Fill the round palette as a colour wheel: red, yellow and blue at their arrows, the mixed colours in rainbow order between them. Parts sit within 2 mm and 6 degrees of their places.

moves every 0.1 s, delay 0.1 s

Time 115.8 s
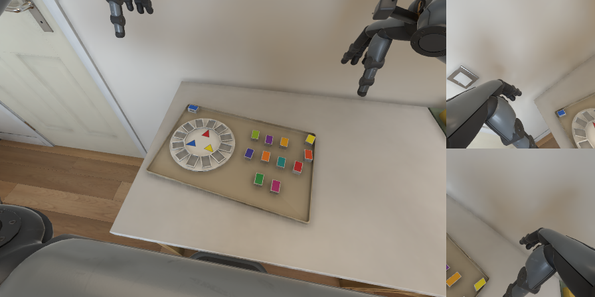C555 R577563344499600500517500599096t517487622i529606624m506607625r482607621e627550254 L454544362499600499484499401096t517513622i529394623m506393625r482393621e391547291

hold
Lm500502500
Lm500519499r501511502
Lm500544486r504542495
Li500501500m500555464r505563468
Lm500541457r504551450
Lm500518469r501524457
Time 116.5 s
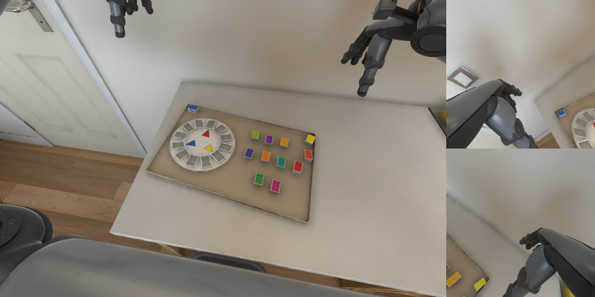C555 R577563344499600500517500599096t517487622i529606624m506607625r482607621e627550254 L454544362499600499484499401073t517513622i529395624m506452592r487456592e391547291

hold
Lm500501494r500501493
Lm500500496r500499495
Lm500500497
L501499501501501500500
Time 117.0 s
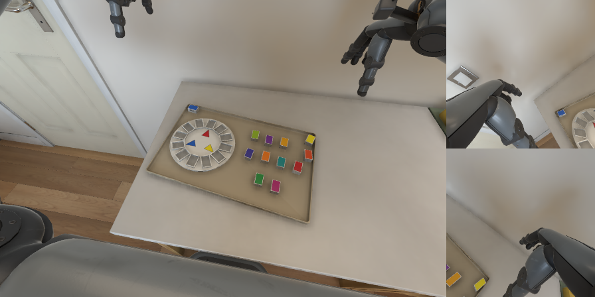C555 R577563344499600500517500599096t517487622i529606624m506607625r482607621e627550254 L454544362499600499484499401071t517513622i529395624m506456576r487460568e391547291

L503499503503502500500
L505498506505504500500
L507497508507505500500
L509496509509507500500e498502498
L511495511512509500500e497503497
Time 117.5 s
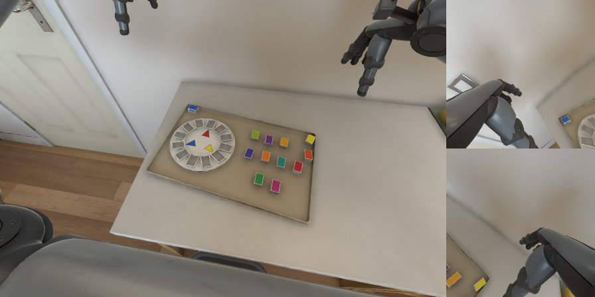C555 R577563344499600500517500599096t517487622i529606624m506607625r482607621e627550254 L457543366500599510475510404071t517513622i529395624m506456575r487460567e391547291

L513493512514510500500e498504498
L515490512516511500500e498504498
L517488512518513501500e499505499
L519486511520514503500e499505498
L521485510522515504500e499506498
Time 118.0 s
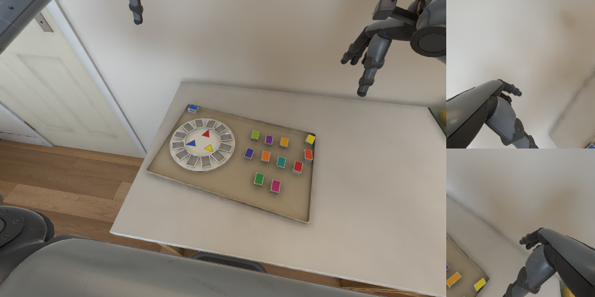C555 R577563344499600500517500599096t517487622i529606624m506607625r482607621e627550254 L466537374503592540454537419071t517513622i529395624m506456575r487460567e390550291

L522482508525517505500e498506497
L522480506528518508500e498506497
L521479506532518513500e499505498
L519478507537517520500e498502497
L515480507541515527500
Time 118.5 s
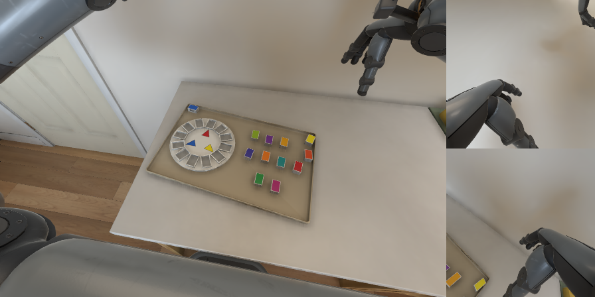C555 R577563344499600500517500599096t517487622i529606624m506607625r482607621e627550254 L478525379507557582422554468071t517513622i529395623m506456575r487460567e390552289

L511484508542513532500
L509488508543510535500
L510492505543508537500
L514496501544508539500
L517499497545508540500
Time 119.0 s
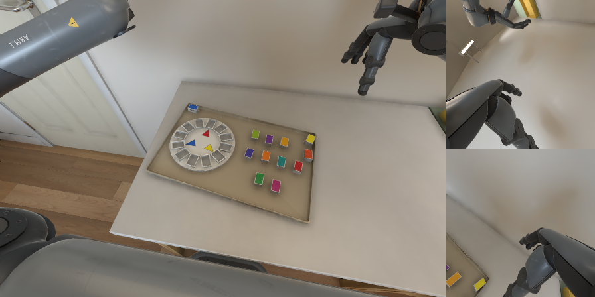C555 R577562344499600500517500599096t517487622i529606624m506607625r482607621e627549254 L484516383512484598401496511071t517513622i529395623m506456575r487460567e389550288

L520506491546509541500
L522515485546511541500
L523523480547513541500
L526530472548516541500e499497498
L531537460550522541500e499492499
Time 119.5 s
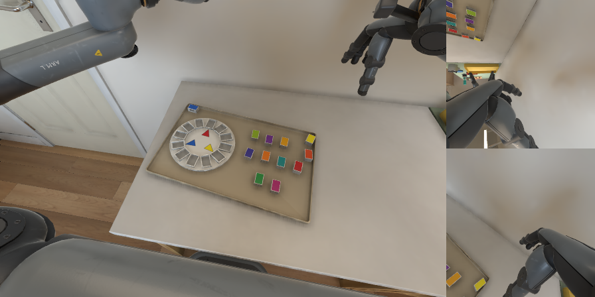C555 R577562344499600500517500599096t517487622i529606624m506607625r482607621e627550254 L499525371564442550437423492071t517513622i529395623m506456575r487460567e388549287

L535538446551528539500
L534536438547531535500
L530533437542531532500e507494510
L523532441537530530500e508494512
L515533451534527529500e509493513
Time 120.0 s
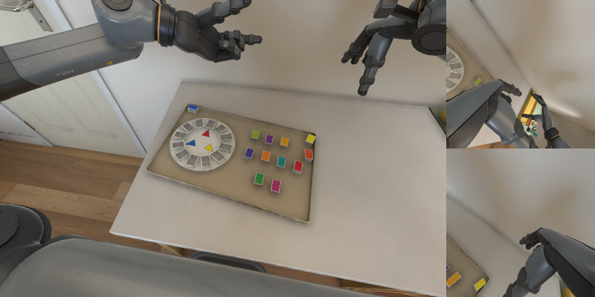C555 R577562344499600500517500599096t517487622i529606624m506607625r482607621e627550254 L516546336594490467472421445071t517513622i529395623m506456575r487460567e390545291

L506535463532524528500e511493513
L498536475531521528500e511492512
L492535486529518528500e509493511
L487531496527515527500e509492510
L484526504526512526500e509492509
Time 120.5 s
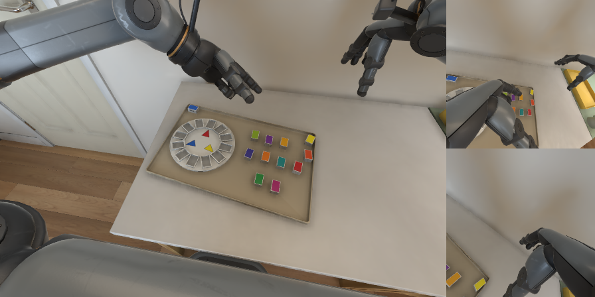C555 R577563344499600500517500599096t517487622i529606624m506607625r482607621e627550254 L513568324562559449480449416071t517513622i529395623m506456575r487460567e395542296

L482521511524509524500e509493508
L482515516522507523500e508493508
L482509519521505521500e508492507
L483504519519504519500e507493506
L485500518517502517500e507494506
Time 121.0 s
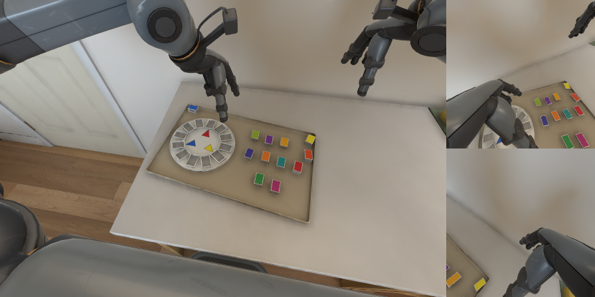C555 R577563344499600500517500599096t517487622i529606624m506607625r482607621e627550254 L501577334524594475483479404071t517513622i529395623m506456575r487460567e399538300

L486498517515501514500
L488497515512500512500
L490495513510500510500
L492495510508500508500
L494496507506500506500e502500502
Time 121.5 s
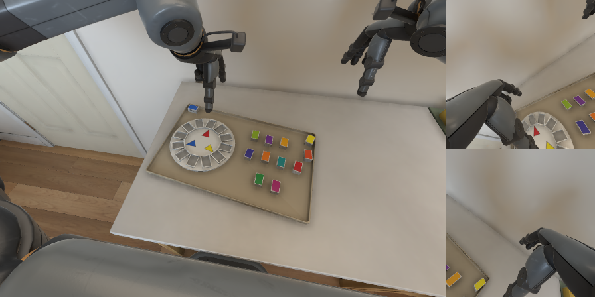C555 R577563344499600500517500599096t517487622i529606624m506607625r482607621e627550254 L494575342503600496485497401071t517513622i529395623m506456575r487460567e402534302

L497497504504500503500
L499499502
hold
hold
R501500499 Li500501501
R508500497 L504501498t500494502i499511502
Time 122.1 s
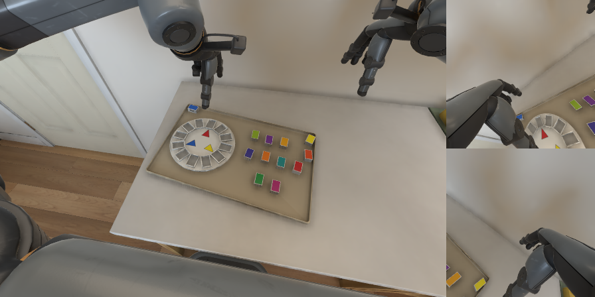C555 R577563344499600500517500599096t517487622i529606624m506607625r482607621e627550254 L493574344500600500485500401071t517513622i529395624m506456575r487460567e402535302

R516500495 L508502495500499501500t500489502i498517502
R529500491 L514504492t500488501
R539500487 L519507490t500488500i499509499
R546501485 L522510489t500490499i499509499
R548501484 L523513488t500488500i499510500
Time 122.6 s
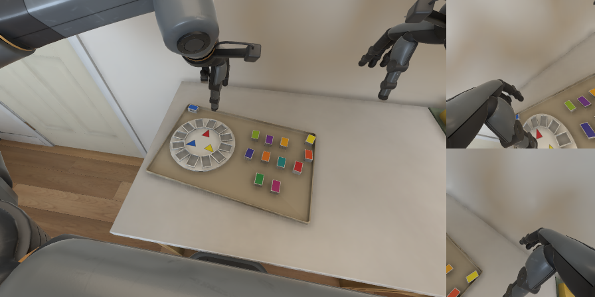C555 R591563339499600500517500599096t517487622i529606623m506607625r482607621e630544237 L500577340499600500486499401047t517498624i527414625m506456575r487460567e409536308

R546500485e499482461 L522515489t500487500i500505500
R543499487e500504476 L521517489t500495500i500505500
R543500487e502523485 L521520489t500498500i500504500
R543500486 L523523489t500499500
R535500488 L524526489500499500500t500498500
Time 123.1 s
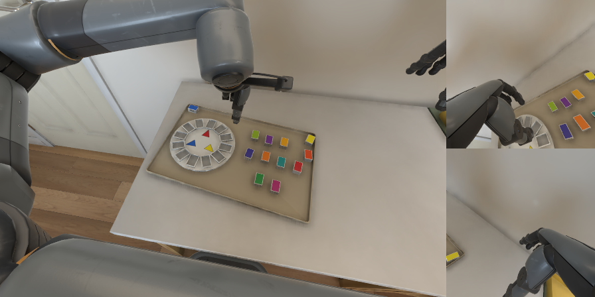C555 R616563332499600501517500599096t517487622i529606623m506607625r482607621e631548223 L512586334499600500486500401031t517487624i526424625m506456575r487460567e421540315

R524500492 L523528488t500501500
R512500496 L522530488t500496500i500505499m500500499r500500499
R504500499 L522533489t500499500i500500499m500501500
L522534489t500497500i500499500
L521533489
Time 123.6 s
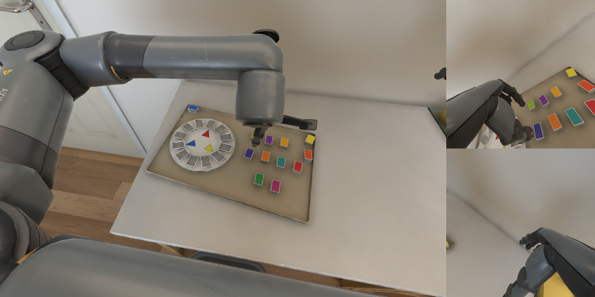C555 R625563329499600501517500599096t517487622i529606623m506607625r482607621e631551222 L525603328499600500487500401026t517484624i526426624m506456575r487460566e436548320

L516527492
L511520494m500499500
L505511497
hold
L500500500
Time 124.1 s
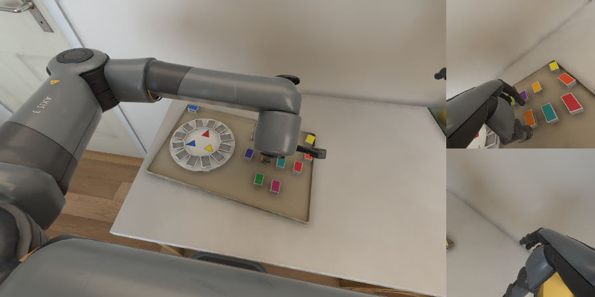C555 R625563329499600500517500599096t517487622i529606623m506607625r482607621e630551222 L531614324499600500486500401026t517483624i526425625m506456575r487460566e442553321

hold
L500500500500499500500
L500504500
L499508500e500508499
L499510500499500500500
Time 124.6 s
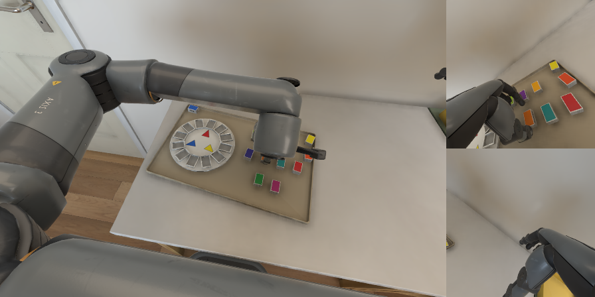C555 R625563329499600500517500599096t517487622i529606623m506607625r482607621e630551222 L531616324499600500487500401026t517483624i526425625m506456575r487460566e442554321

L500511500
L500510500
L500507500t500499500i500501500
Lt500495500i500505500
L499501500
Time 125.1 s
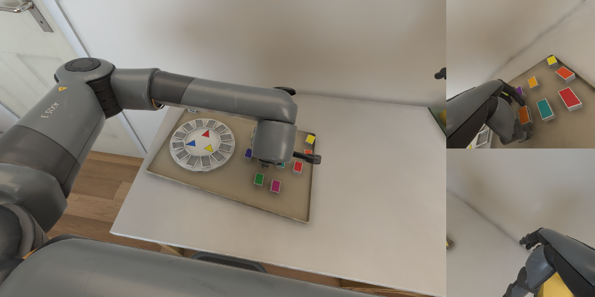C555 R625563329499600500517500599096t517487622i529606623m506607625r482607621e631551222 L531620324499600499487499401024t517482624i526426625m506456575r487460566e443557320

Lt500495500i500505500
Lt500496500i500505500
Lt500496500i500505500
Lt500498499i500502499m500500499
Lt500496499i500504499m500500497r500500498
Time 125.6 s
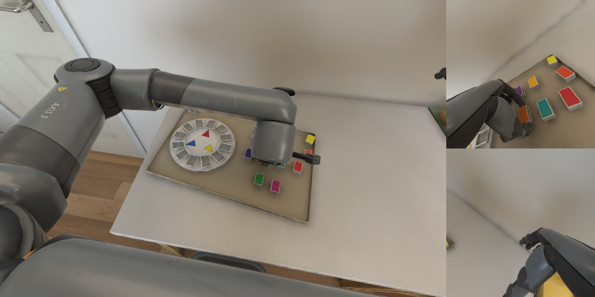C555 R625563329499600500517500599096t517487622i529606623m506607625r482607621e631551222 L531620324499600499487499401018t517478624i526431625m506456575r487460566e442557320

Lr500500497
Lt501494499i500505499m500500497r500500497e503486502
L501500499m500500497r500500497e509467504
Re501500500 Lm500500497r500500497e513458502
Lm500500497e513458500
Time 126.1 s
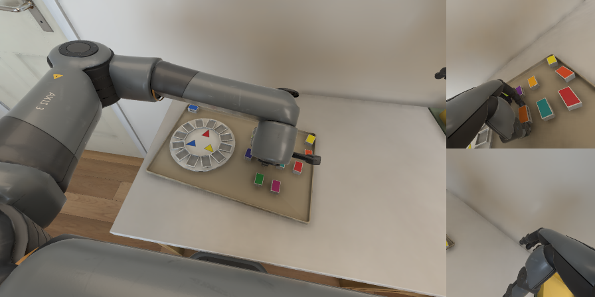C555 R625562329499600500517500599096t517487622i529606623m506607625r482607621e631551222 L532620324500600499487499401017t517477623i525431625m506456570r487460562e446545321

Le516458497
Lm500500498r500499499e519457494
Le520460491
L500499499500500500500e521462489
Le523463486
